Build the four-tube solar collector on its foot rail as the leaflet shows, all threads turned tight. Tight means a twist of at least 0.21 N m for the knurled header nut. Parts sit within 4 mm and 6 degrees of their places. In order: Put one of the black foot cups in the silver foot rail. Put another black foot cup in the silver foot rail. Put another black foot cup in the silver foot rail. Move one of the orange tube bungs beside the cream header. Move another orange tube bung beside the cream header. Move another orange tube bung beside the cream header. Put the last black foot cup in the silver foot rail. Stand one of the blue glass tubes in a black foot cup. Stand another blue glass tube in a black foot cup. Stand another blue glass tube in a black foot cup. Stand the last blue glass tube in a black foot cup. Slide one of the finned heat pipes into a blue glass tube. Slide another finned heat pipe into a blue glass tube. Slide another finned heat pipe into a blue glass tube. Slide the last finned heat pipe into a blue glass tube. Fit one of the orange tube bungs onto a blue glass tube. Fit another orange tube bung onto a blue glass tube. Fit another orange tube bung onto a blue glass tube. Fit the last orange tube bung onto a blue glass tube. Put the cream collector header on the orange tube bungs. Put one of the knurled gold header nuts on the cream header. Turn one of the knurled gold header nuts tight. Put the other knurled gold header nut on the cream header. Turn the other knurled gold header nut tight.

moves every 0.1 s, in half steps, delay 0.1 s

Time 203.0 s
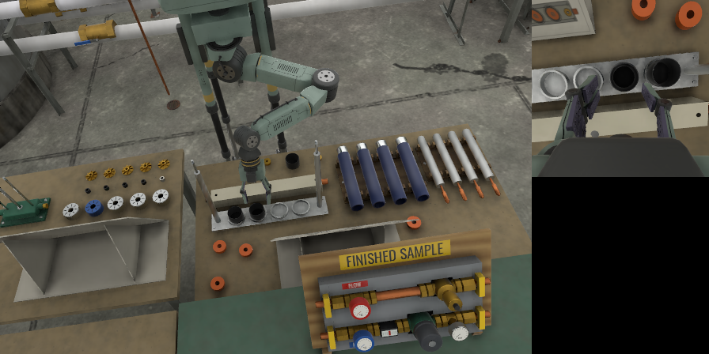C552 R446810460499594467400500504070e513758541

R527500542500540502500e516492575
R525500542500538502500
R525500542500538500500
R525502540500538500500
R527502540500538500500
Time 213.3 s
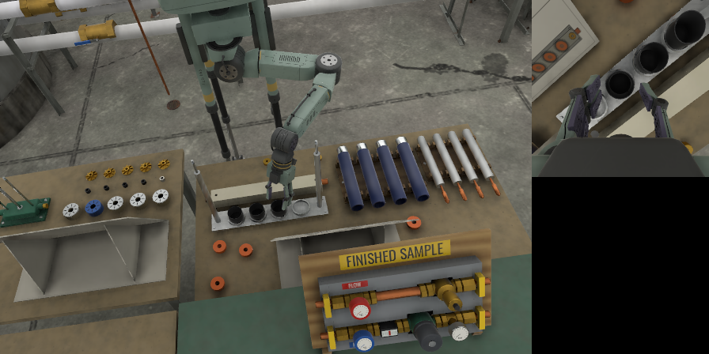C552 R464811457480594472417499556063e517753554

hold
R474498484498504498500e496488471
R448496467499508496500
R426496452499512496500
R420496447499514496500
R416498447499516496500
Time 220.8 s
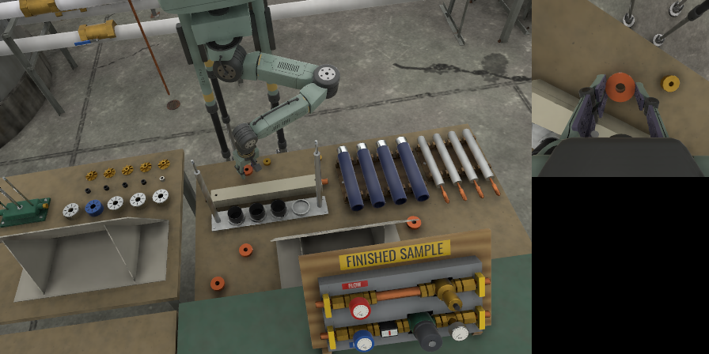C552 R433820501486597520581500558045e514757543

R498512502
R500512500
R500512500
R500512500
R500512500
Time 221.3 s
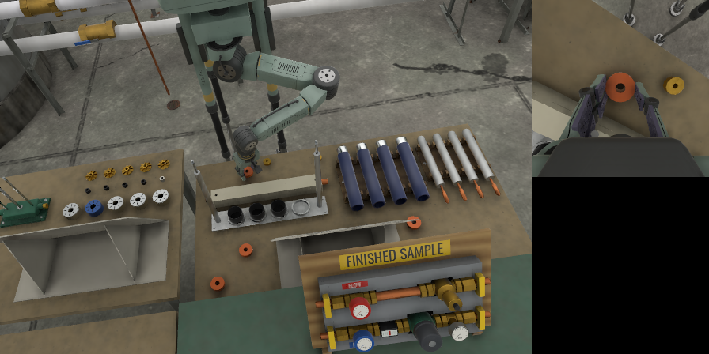C552 R433823501486597520581500558045e514759543

R500512500
R500512500
hold
R500504500
hold
R500500500
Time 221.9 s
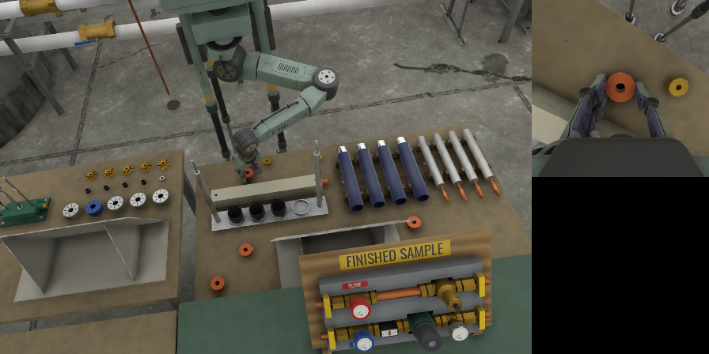C552 R433826501486597520581500558044e514760544

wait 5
R500500500500500500511
hold
hold
hold
R500498498
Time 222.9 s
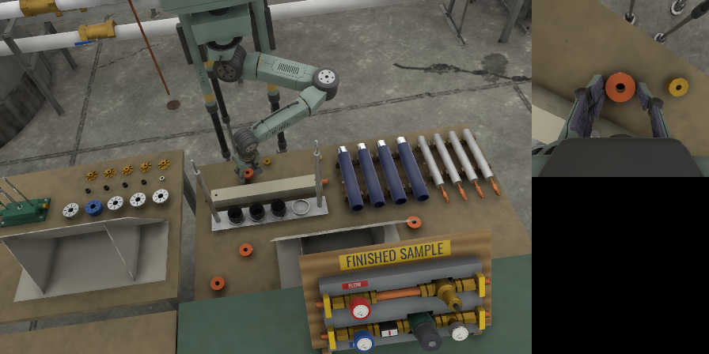C552 R433826501486597520581500558056e514760544

R500480500
R500454500
R500440500
R500442500
R500464502
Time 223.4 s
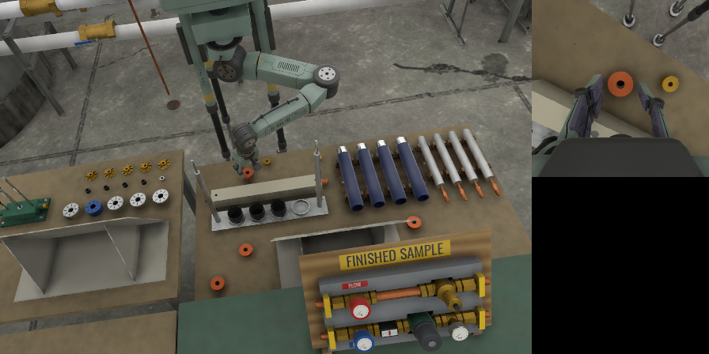C552 R433818501486597519581500558056e514756543

R500486502
hold
hold
R502494472500488502506
R501488446500474502500
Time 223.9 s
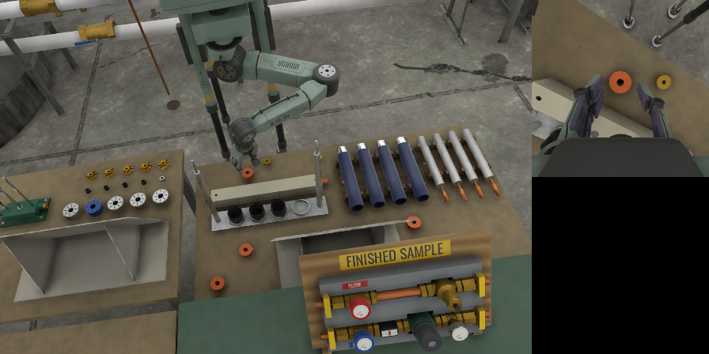C552 R433813501486597519581500558056e514754543

R501484428500466502500e491494473
R500484421500464502500e492488469
R501484417498460502500
R501486415498460502500
R501488415498462502500
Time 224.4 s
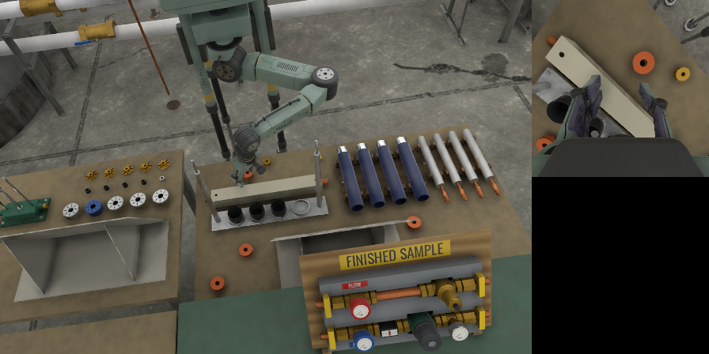C552 R433809483479597514561502579062e512753536

R499494415500460502500
R499500415500460502500e481498461
R499504415500462502500e481494461
R499508413500462500500e479494459
R501510413500462500500
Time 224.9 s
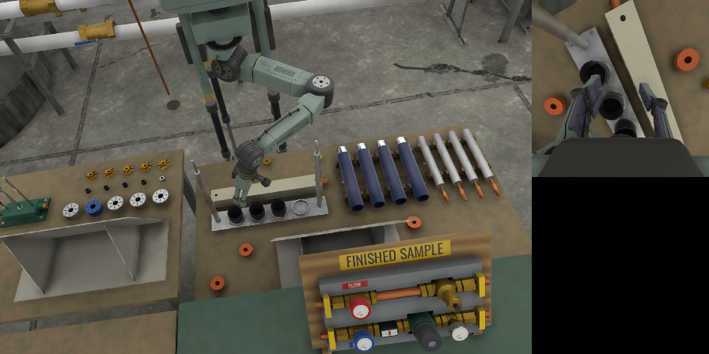C552 R433808461474596506529502596062e507753526

R501510411500460498500
R503510412498460498500
R503512412498460498500e469500458
R503512412500460498500e467498457
R503514412500462498500e464496455
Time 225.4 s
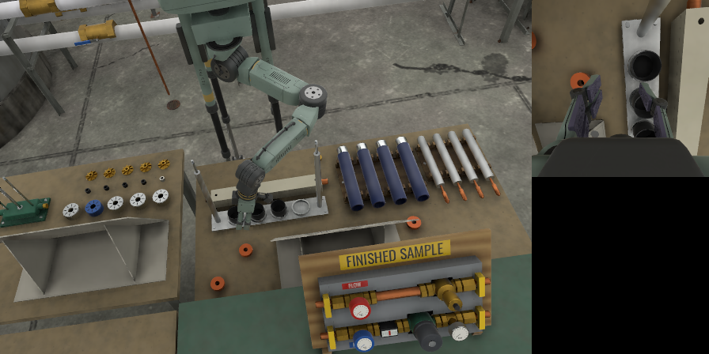C552 R434811438474597498494501600062e500753514

R505512418500464498500e463496457
R505508434498472498500
R504506454498480498500
R501504476
R501502490
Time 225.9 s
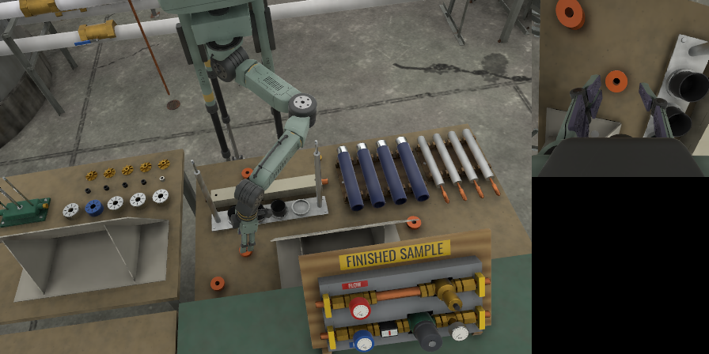C552 R435813419477597492467500594062e491753504

R500500500498498500500
hold
R500500500500500500500
hold
hold
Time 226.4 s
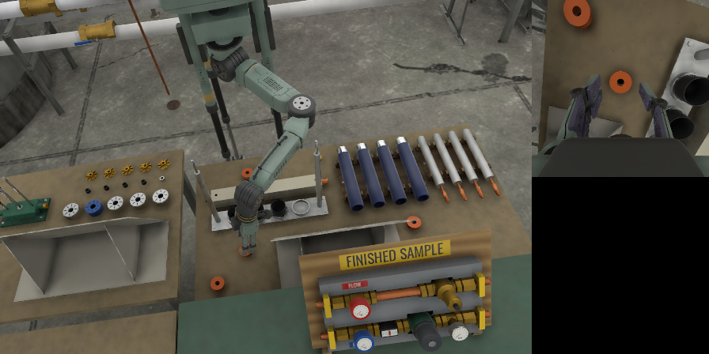C552 R435813418477597491464500593062e491753504

R500520502
R500540502
R500550500
R500542498e496516499
R500536500e496510497
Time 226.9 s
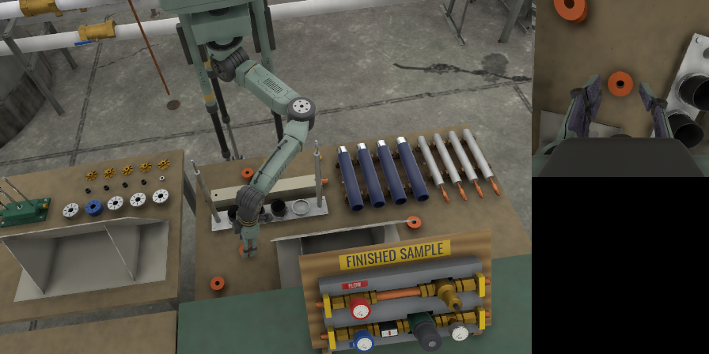C552 R435820418477597491465500594062e490757504

R500526500
R500514500
hold
hold
R500500502500500500474
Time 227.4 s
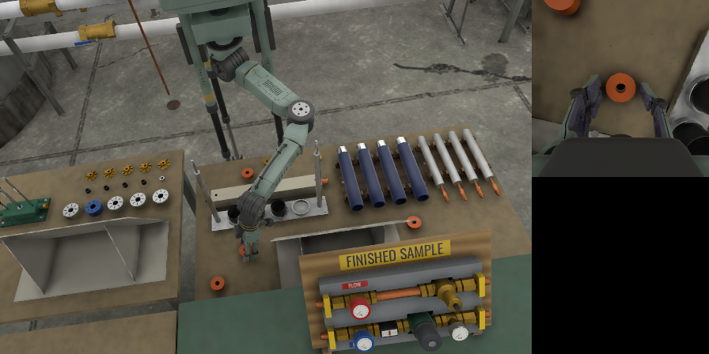C552 R435826418477597491465500594062e490759504

hold
hold
hold
hold
hold
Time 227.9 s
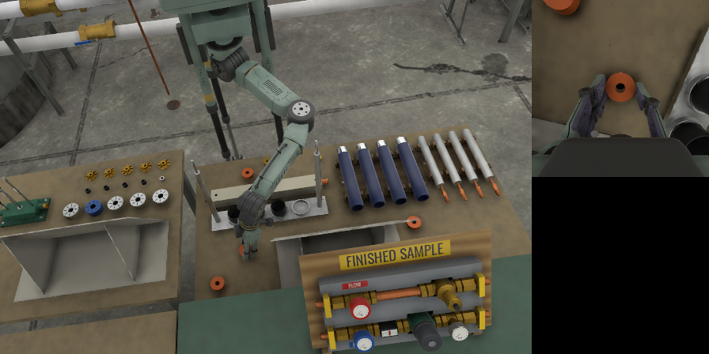C552 R435826418477597491465500594046e490759504

hold
hold
hold
hold
R503468504500502500500
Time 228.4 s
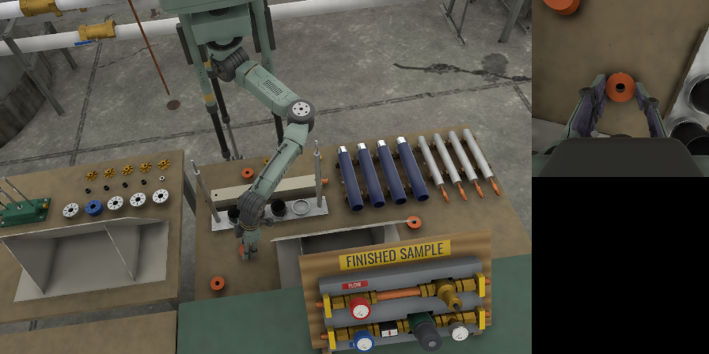C552 R435826418477597491465500594045e490759504

R508436513498504500500
R517424537496512499500
R528434562496520499500e548466547
R538454580494524499500e558474566
R544466593494528499500e560488580
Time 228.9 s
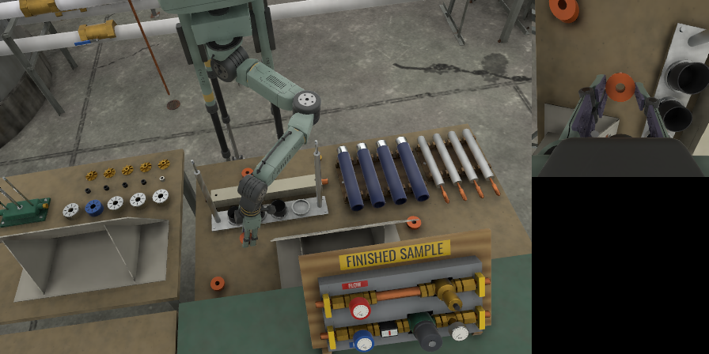C552 R438812425477597490472503596045e497753510

R544474598496532499500e557494588
R545480601496534499500e549494587
R546486599498536500500
R545492601500538500500
R543498600502538500500
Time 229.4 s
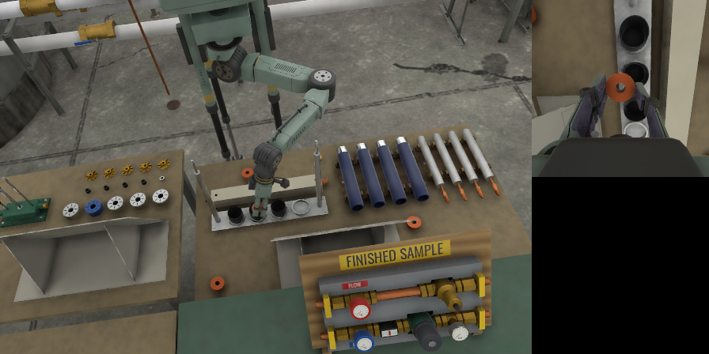C552 R450805450475597491500509600045e511751533

R543502600502540498500e525500586
R543506602504540499500e521498587
R545512603506538499500e515500585
R543518600506536499500e509508584
R543524602506536497500e505506583
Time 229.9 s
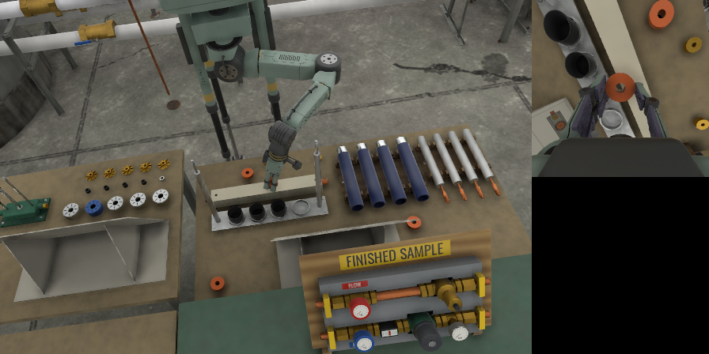C552 R461806476475597501533508594045e517752556

R541528600508536497500e502502579
R542534598508534497500e498504578
R534534579508526497500e496504562
R525536558506520497500e496506546
R514536532504512499500e497510524
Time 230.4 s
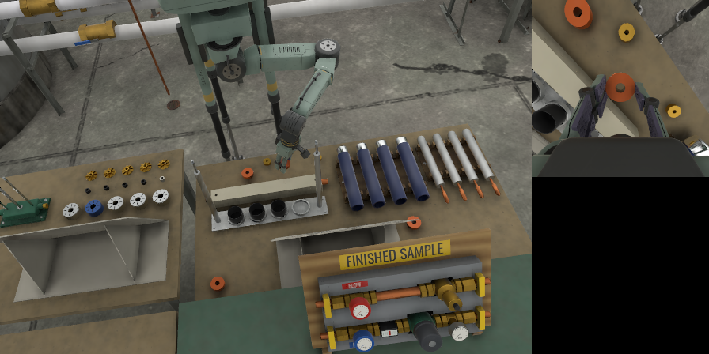C552 R471813501479597513559502581045e517753577

R505534511e497514506
R502522502
R500510500
hold
hold
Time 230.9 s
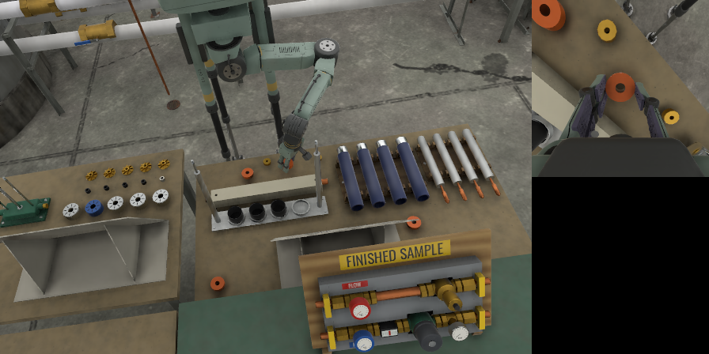C552 R473820505481597516563500578045e517756580

hold
R500502500
R500506500
R498510500
R498512500
R500512500498502500500
